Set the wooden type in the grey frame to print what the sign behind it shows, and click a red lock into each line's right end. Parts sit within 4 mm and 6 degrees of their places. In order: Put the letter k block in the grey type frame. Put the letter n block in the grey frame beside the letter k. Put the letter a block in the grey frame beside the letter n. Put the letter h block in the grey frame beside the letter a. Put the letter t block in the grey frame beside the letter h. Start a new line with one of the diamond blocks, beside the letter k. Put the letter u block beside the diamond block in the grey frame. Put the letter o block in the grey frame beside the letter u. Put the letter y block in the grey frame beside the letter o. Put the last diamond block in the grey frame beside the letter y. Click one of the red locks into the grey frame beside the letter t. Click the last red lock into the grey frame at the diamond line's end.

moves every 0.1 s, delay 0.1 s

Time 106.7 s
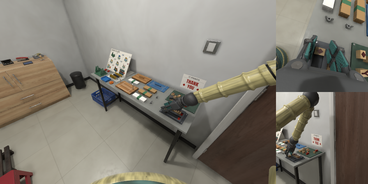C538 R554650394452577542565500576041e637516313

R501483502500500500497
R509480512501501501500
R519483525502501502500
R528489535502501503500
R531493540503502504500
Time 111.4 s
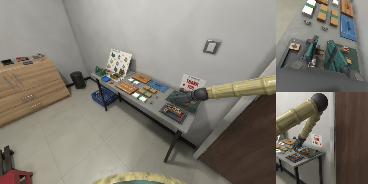C538 R569639406448565556568492573033e652524301

R477504459502497498500
R482505467501498498500
R487507478
R492508488
R497507495
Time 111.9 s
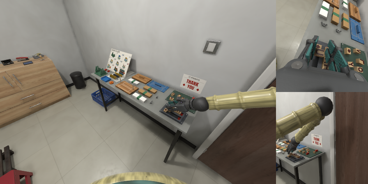C538 R560642389449565556566488575033e660531293

R499505498
R499503499
hold
hold
hold
R498502500
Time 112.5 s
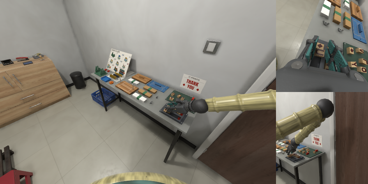C538 R559644388448565556565488575033e661533293

R497504500
R498505500
R499505500
R498504499
R497502499500500501500
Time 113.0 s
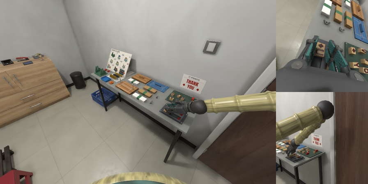C538 R558647388448565556565488575033e661536294

R499503501497500504500
R500505503493500506500
R499505504493500506500
R498503504496501504500
R499502501498501502500
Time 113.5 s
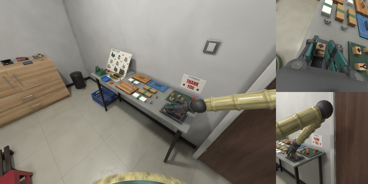C538 R558649389443565551566498575033e660535296

R499501500
hold
hold
R499500500500500500510
R499500500500500500508
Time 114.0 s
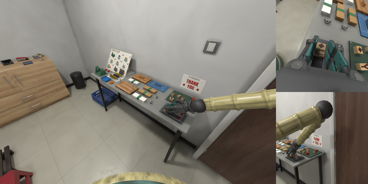C538 R558649390443565550566500575033e659535297

hold
hold
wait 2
R499491500
R501482501500500500504
R511481510
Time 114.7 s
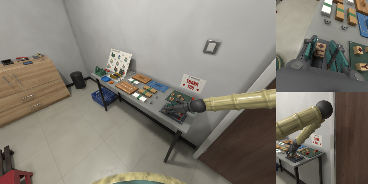C538 R558648390443565550566500575041e659534297

R522485520
R531491528500499500500
R535494531
R535497532500499500500e493494507
R535497533
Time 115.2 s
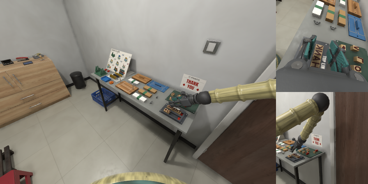C538 R571641400442565550565500576045e654523297

R536500533500499500500
R536501532
R535501532501499500500
R534502531
R530504527
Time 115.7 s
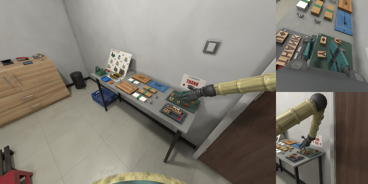C538 R590641418441564548563500577045e650524304

R524506522
R516506514
R508506508
R503505503
R500504501
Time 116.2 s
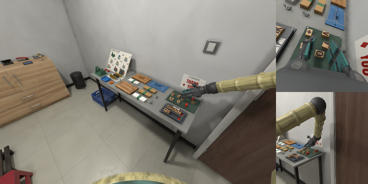C538 R602644429441564548563500577045e649529309

R499503500
hold
hold
hold
R500503500
R500507500
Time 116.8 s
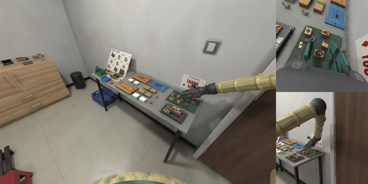C538 R602645429441564549563500577045e649531310

R500511500
R500511500
R499508499
R499503499
hold
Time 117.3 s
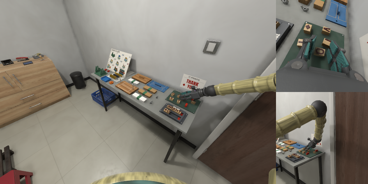C538 R602651429441564549563500577045e650534311

R499500500
R499500500500500500478
hold
hold
hold
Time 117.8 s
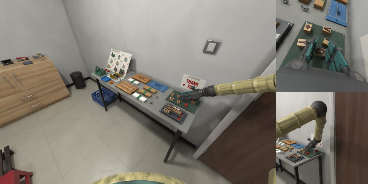C538 R602651429441564549563500577033e650534311

hold
hold
R500487500
R498476498
R489475488
R479481476501500499500
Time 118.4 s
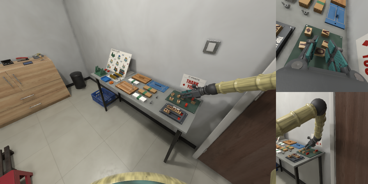C538 R601645428441564549564500577032e649531310

R473487468502500498500
R470492464502501498500
R468496463502501499500
R467498462502500498500
R467499462503500498500
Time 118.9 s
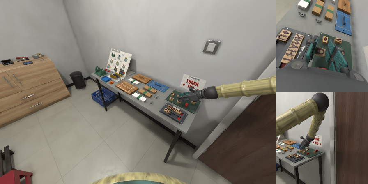C538 R586640410444564552565495576032e654524298

R467499462502501498500
R468501462502501498500
R468503463502500498500
R472504468502500499500
R478505475
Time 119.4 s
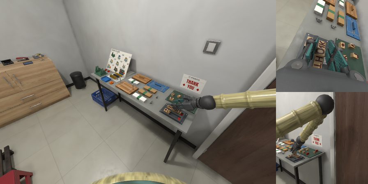C538 R569640390447564556566488575032e661528288

R485506483
R491506490500500500500
R496506496
R499506499
hold
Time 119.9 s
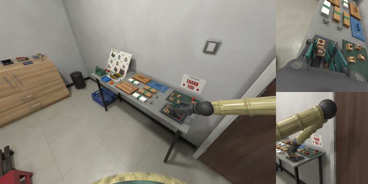C538 R563644383448563557566488574032e665535286

R499501500
hold
hold
hold
R500504501500499500500
R500509501
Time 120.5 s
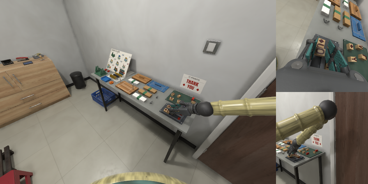C538 R563644383447563557566488574032e665536286

R499509501
R499507500
R498504499
R498502498
R499503500497500503500
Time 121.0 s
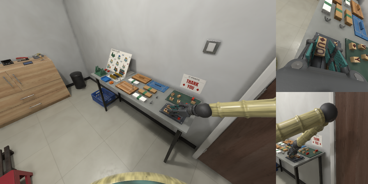C538 R563648384447563556565488575032e666540287

R500505503493500506500
R499506505493500506500
R497505504495500504500
R498502502
R499500500
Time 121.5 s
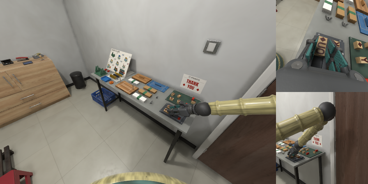C538 R563650385442564551566500575032e664538291

hold
hold
R499500500500500500510
R499500500500500500508
hold
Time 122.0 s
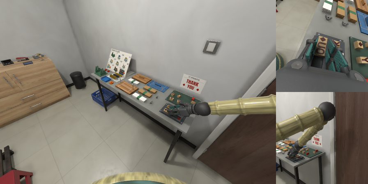C538 R563651385442564551566500575036e664538291

hold
hold
hold
R500491500
R501482501500500500504
R507479510500498500500
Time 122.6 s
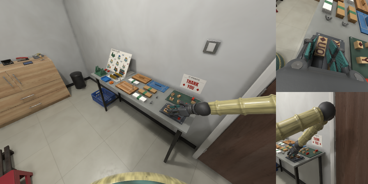C538 R563650385442564551566500575041e663537291

R515483520499497499500
R522488530499495499500
R525492534499494499500e481481517
R527496535499494499500e483489519
R527499534500494499500e484494521
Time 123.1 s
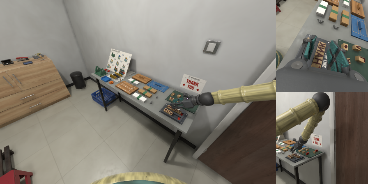C538 R572641397439565546560500580045e655523295

R527500535500494499500e485499523
R526502534499494499500e487503523
R522503530500495499500
R518505524500497499500
R512505515
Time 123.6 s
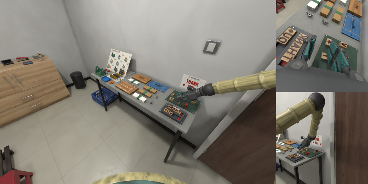C538 R586642415435566538551501586045e647523307

R506505508
R502505504501500499500
R500505501
R500503500500500500500
hold
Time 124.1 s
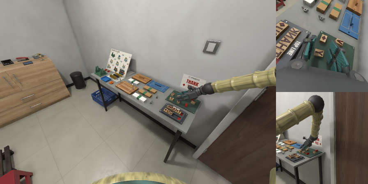C538 R590645420435567537549500587045e646526311

R499499499
hold
hold
hold
R499502500
R499506500500501500500
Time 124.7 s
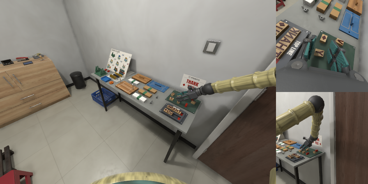C538 R590646420435567537549500587045e646526311

R499510500
R499511500
R499508500
R499504500
hold
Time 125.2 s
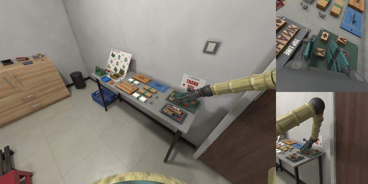C538 R589650420435567537550500587045e646530313

hold
R500499500500500500478
hold
hold
hold
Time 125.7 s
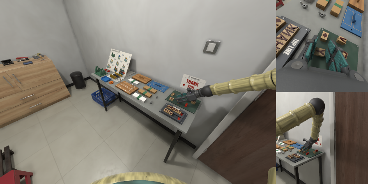C538 R590650420435567537550500587033e647530313

hold
hold
R499488499
R498477497
R493475487501502499500
R486481475502503498500
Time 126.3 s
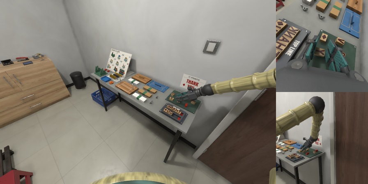C538 R589646419435566537550500586032e646526311

R482488466503504498500
R479493461503505498500
R477497459503506498500
R477498459503506498500
R477500459502506498500
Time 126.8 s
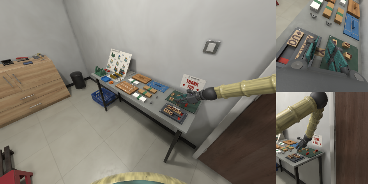C538 R580640402442566547558493581032e653520296

R478502461502505498500
R481505466502504498500
R485506473502503499500
R489507482501502500500
R494507490
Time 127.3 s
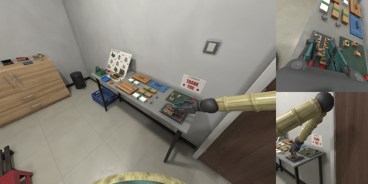C538 R569641383449566555565488575032e662526284

R497506496
R498505499
hold
R500501500
R500500500
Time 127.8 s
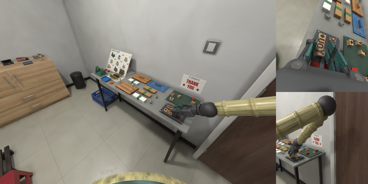C538 R568645380449566555565488575032e664530283

hold
hold
R499503500
R499507500
R500508500
R499506500
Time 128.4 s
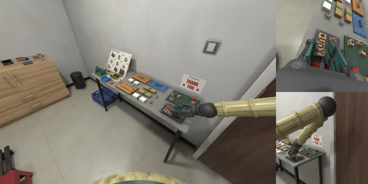C538 R568646380449566555565488575032e665532284

R498503499
R497502498499500500500
R498504500496500503500
R500505503493500506500
R500506505494500505500
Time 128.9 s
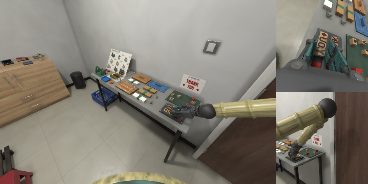C538 R567648380448566554565491575032e664533286

R498506504496500503500
R498502502498500502500
hold
R499500500
hold
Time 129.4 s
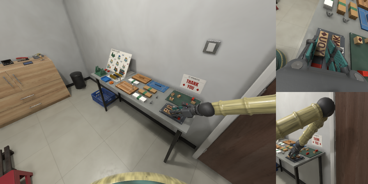C538 R567650382444567549566500576032e662532289

hold
R500500500500500500510
R500500500500500500508
hold
R499500500
hold
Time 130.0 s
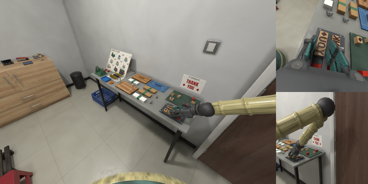C538 R567650382444567549566500576041e662532289

hold
hold
R500491500
R500482501500501500505
R501481508500506500500
R502486516500512500500
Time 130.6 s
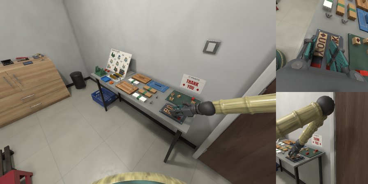C538 R567647382444566549566500575041e661529288

R504491521500516500500
R505494521500519500500e503511504
R504496519500519500500e502513507
R503497519500519500500e503517509
R503498519500519500500e501517512
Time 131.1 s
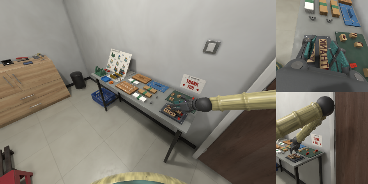C538 R570642392460567563585500553046e662531289

R504498519501519500500e498514515
R503498519501519500500e494509519
R503498519500519500500e489505523
R503499518500519499500
R503499518501519499500
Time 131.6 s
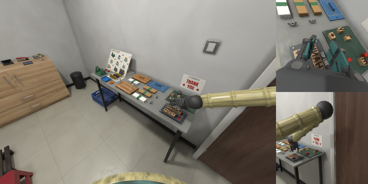C538 R572641402485567573598500520046e659536299

R503499519501519500500
R503500519500519500500
R504500519500519500500
R503500518500519500500
R504500519500519500500
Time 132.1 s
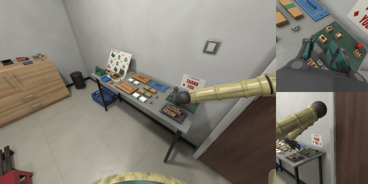C538 R574641412511567573599500485046e649535313

R503501519500519499500
R503502520500519499500
R503502520500518500500
R504502518500516500500
R503502516500513500500
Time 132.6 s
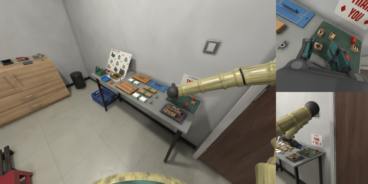C538 R577642423536567565587500451046e635534328

R502505512500509500500
R501506509
R501505505501502499500
R500504502
R499503500500500500500
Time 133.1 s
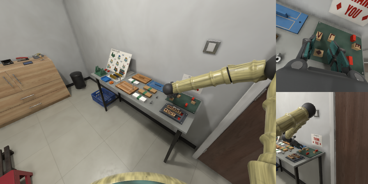C538 R578645429545567559579500439046e628536335

hold
hold
hold
hold
R500501500
R500503500
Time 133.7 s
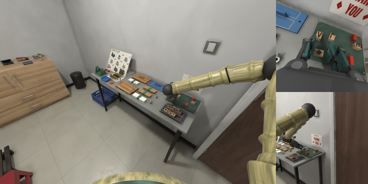C538 R578646429545567559579500439046e628537335

R500508500
R499512500
R499509500
R500504499
R500500499
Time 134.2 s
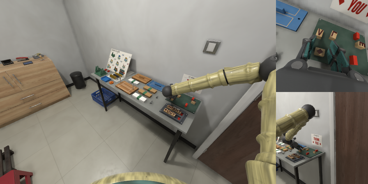C538 R578650429545567559579500439046e627539336

hold
R499500500500500500477
hold
hold
R500499500
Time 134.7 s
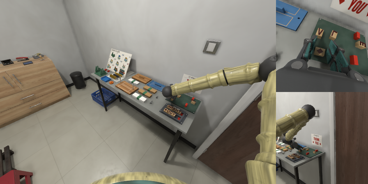C538 R578650429545567559579500439033e627539336

hold
hold
hold
R499488500
R499477498500499500500
R499477491498494501500
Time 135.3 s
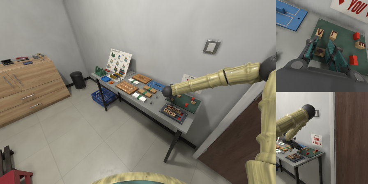C538 R578648429545567559579500439032e627538336

R499484485495489502500
R499491482493486503500
R499495483492485503500
R499497483492483502500
R498498483493483501500
